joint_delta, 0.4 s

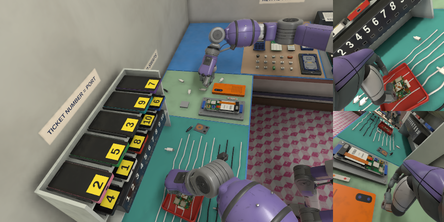R joints 105 52 -69 66 111 -73 -64, 599 -286 54, 1 2 -100, 33 94 2, 6, tips 18 32 107, 18 61 108, 6 44 63, -10 42 56. L joints 117 56 -89 95 67 -54 32, 619 244 62, 0 0 -100, -98 22 0, 12, tips 18 -28 107, 18 -66 108, 6 -44 74, -10 -40 66. Torso joints 335. Base. Camera 500 504 719, 28 -64 -71, -96 -25 -15

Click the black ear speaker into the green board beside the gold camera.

R507416488512496461456494t500505497i501493497m500500500r500500500 L500500500501499500501501t500500500m500500500r500500500 B500500500
